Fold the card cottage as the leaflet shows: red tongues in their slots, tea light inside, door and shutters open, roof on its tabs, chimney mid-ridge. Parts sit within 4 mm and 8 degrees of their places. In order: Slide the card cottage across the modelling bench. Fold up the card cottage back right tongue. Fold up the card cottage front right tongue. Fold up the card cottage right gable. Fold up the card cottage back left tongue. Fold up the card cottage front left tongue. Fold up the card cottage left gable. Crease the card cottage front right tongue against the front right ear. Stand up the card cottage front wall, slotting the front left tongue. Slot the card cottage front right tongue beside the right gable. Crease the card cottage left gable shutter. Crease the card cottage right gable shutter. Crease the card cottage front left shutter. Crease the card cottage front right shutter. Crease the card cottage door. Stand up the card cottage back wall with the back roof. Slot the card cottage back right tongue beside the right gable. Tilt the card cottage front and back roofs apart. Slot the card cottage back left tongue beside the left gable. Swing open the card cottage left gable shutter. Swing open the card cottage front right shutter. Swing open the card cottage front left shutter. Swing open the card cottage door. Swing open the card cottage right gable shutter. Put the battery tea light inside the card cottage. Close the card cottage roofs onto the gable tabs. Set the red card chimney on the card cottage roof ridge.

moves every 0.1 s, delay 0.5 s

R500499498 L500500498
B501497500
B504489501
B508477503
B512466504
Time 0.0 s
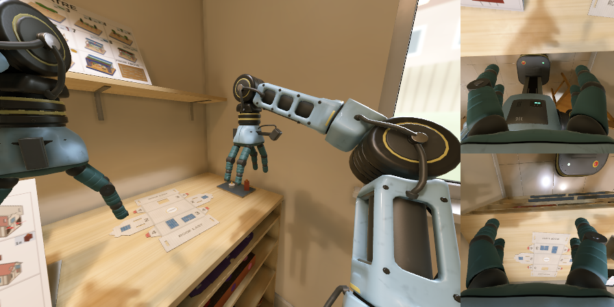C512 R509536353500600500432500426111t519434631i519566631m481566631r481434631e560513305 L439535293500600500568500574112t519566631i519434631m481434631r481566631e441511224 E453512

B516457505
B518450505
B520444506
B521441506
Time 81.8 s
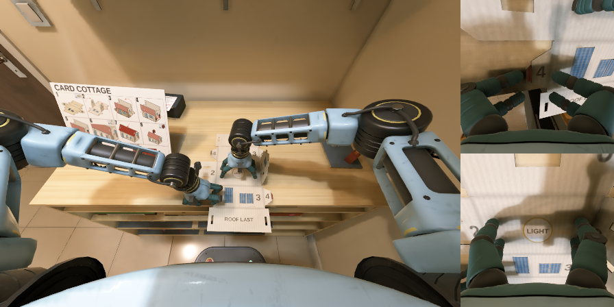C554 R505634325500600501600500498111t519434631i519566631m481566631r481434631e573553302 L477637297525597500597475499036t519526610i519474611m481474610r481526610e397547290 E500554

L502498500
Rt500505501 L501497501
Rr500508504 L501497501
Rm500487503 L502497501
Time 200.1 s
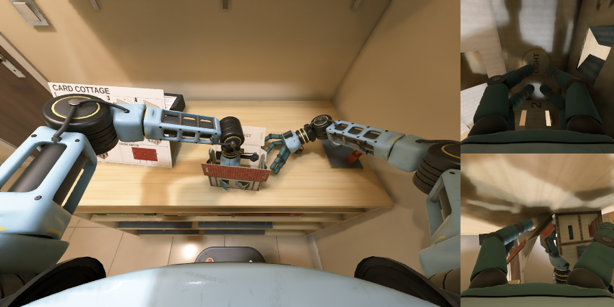C554 R534626343417556490506491401089t519487628i519592615m481592615r481452631e603562283 L497630322500600501489501401020t513523637i519487631m481488631r481512631e427551302 E500554

Lt505491496
hold
Lt504492495
Lt502496497
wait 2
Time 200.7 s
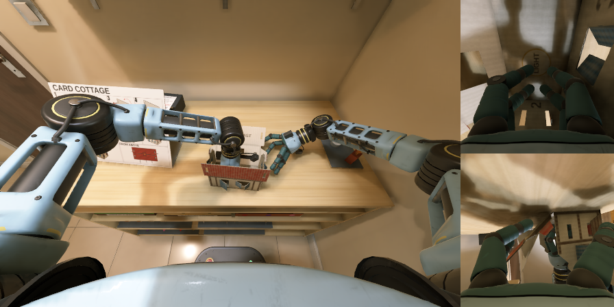C554 R534626342417556490506491401089t519487628i519592615m481592615r481452631e603562282 L497630322500600501489501401020t513523637i519487631m481488631r481512631e427551302 E500554

hold
hold
hold
L500504500
L501509500499501500500
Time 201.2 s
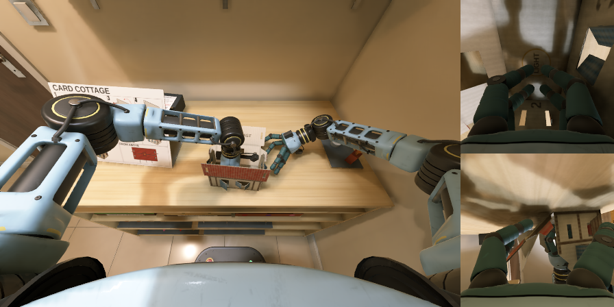C554 R534626342417556490506491401089t519487628i519592615m481592615r481452631e603562282 L497630322500600501489501401009t519513631i519487631m481488631r481512631e427551302 E500554

L501510500
L500509500
L499506500
L499506499
Lt500499500r500501500
Li500500501
R500500502500499500500 L500506500500499500500m500500501
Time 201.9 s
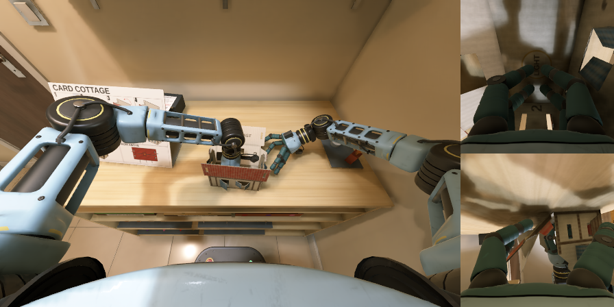C554 R534626342417556490506491401089t519487628i519592615m481592615r481452631e603562282 L498633322500600499488499401009t519513631i519487631m481488631r481512631e428552302 E500554

R501500503500498500500 L501506500500498500500t500499501r500502501
R501500505500497500500 L503506500500496500500
R502500506500496500500 L505506500500495500500
R502500508500495500500 L507506501500494500500t500499500i500499500r500499500
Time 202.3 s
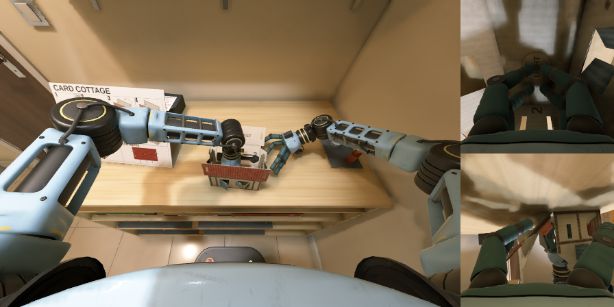C554 R534626343417556491506492401089t519487628i519592615m481592615r481452631e603562283 L498633322500600500488500401009t519513631i519487631m481488631r481512631e428553303 E500554

R503500509500494499500 L509506501500494500500t501500499m500499500
R502500508500494499500 L509506500500494500500t501502499i500497500m500497500
R502499507500495500500 L508506500500495500500i500496500m500495500
R502499505500496500500 L506506499500496500500t501504500i500494501m500493501r500501501
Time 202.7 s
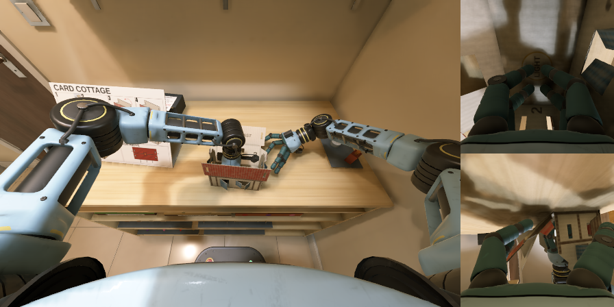C554 R534626344418556489508492401089t519487628i519592615m481592615r481452631e601562285 L498633323500600500491500400008t518512631i519488631m481488631r481513631e429553303 E500554

Lt501504502i500493503m500492503r500504502
L502507499
L501509499
Lt499497501i500501501m500503501r500503501
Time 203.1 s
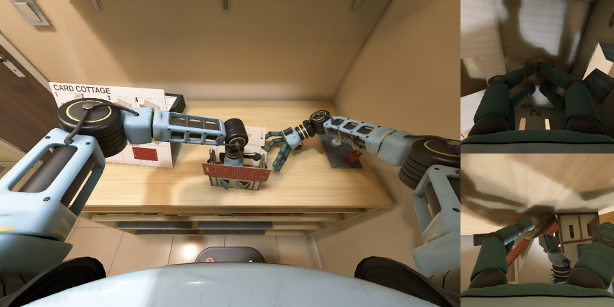C554 R535626346419556483514491401089t519487628i519592615m481592615r481452631e597563288 L501633323500600500497500400007t519512630i519489630m481489630r481511630e432553303 E500554

Lt498496501i500503501m500505501r500503501
R500500501 Lt497495501i500504501m500507501r500504501
L499511500500499500500t497494500m500508500
hold
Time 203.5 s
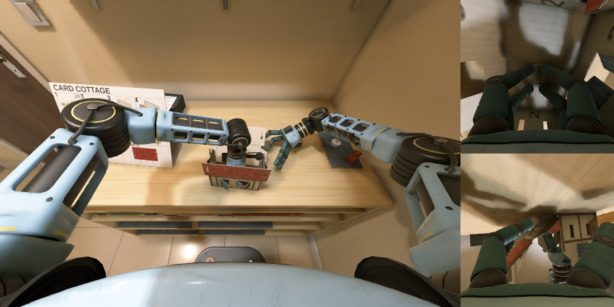C554 R536626347419556481517491402089t519487628i519592615m481592615r481452631e595564289 L502633323500600500500500400011t519514631i519487631m481486631r481511631e433553303 E500554

L498511499t500499499i500500499m500502499r500501500
hold
hold
Lt503506500i500496500m500492500r500498500
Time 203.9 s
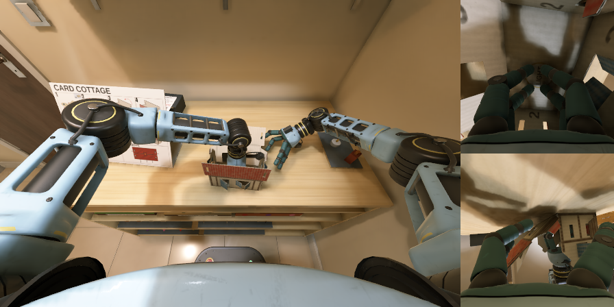C554 R536626347419556481517491402089t519487628i519592615m481592615r481452631e595564290 L502633323501600500500500400006t517511632i519489632m481490631r481513631e432554304 E500554

Lt505509500i500494500m500491500r500496501
R499500501 Lt506511501i500493501m500491501r500495501
Lt504511502i500492503m500489502r500494501
Lt502508504i500495503m500491503r500494501
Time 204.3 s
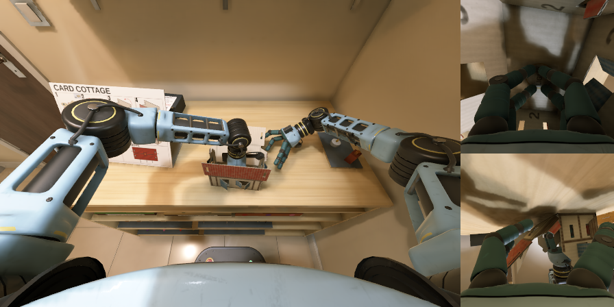C554 R536626348419556481517491402089t519487628i519592615m481592615r481452631e595564290 L502633323500600500500500400004t517509630i519490631m481492630r481514631e433554304 E500554

Lt497504505i500498503m500496503r500495501
hold
Lt493492499i500503500m500508500r500506500
Lt493487496i500505498m500509499r500506500
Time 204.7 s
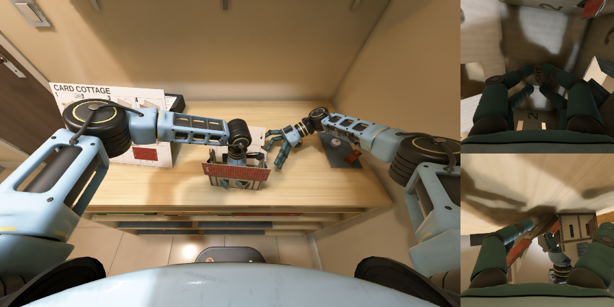C554 R536626348419556481517492402089t519487628i519592615m481592615r481452631e595564290 L502633323500600500501500400013t522516630i519487630m481485630r481511630e433554304 E500554

R499500499500501500500 L496509500t493484494i500507497m500510499
R498500497500502500500 L497505498t496487494i500505497m500510499
R498500495500503500500 L498500496499500499500t502501500i500502499m500509499r500502501
R497499494500504500500 L500496496t504508503i500498500r500503501
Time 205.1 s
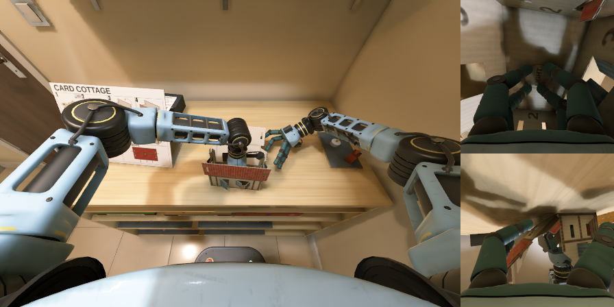C554 R536626348419556481517491402089t519487628i519592615m481592615r481452631e594564290 L503633323502600499501499400016t521517633i519485632m481483632r481507631e432554304 E500554

R498500493500505500500 L498494496499502498500
R498500493500505500500 L494495498500505499500t503506502i500497501m500492501r500501501
R499500493500505500500 L489497498500507500500i500498501m500492501r500499500
R498500494500504500500 L488500499500508501500
